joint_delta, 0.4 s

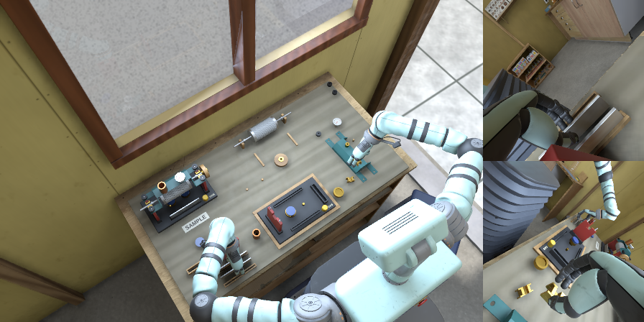R joints 40 77 -42 103 136 -78 -46, 411 -288 134, 0 0 -100, -3 100 0, 19, tips 12 25 104, 20 56 105, 6 56 104. L joints 57 63 -72 97 142 -120 -96, 352 301 48, 0 0 -100, 100 -2 0, 12, tips 12 -27 105, 20 -52 106, 5 -51 105. Torso joints 277. Base. Camera 45 435 1609, 37 -22 -90, -55 -83 -3

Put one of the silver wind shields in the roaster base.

R500500500500500500500545t501470499i500518500m500519501 L500500500500500500500488t500491499i499511499m500509499 B500500500
